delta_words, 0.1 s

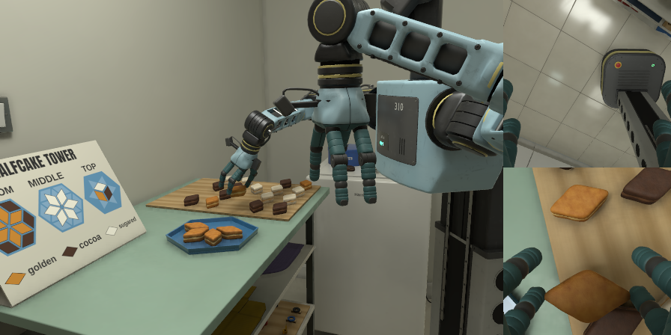R -67 324 1264, -38 87 30, 61 0 79, 70, tips 19 -43 131, 19 43 131, -19 44 131, -19 -44 131. L 120 148 566, 0 100 0, -12 0 99, 112, tips 19 66 131, 19 -66 131, -19 -66 131, -19 66 131. Base. Camera 419, -1 21 98, 100 4 0

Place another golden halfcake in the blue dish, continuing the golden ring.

R left 10 near 73 cw 7 open 1t500500500m500493500r500506500 L right 0 tipaway 0 B500500500
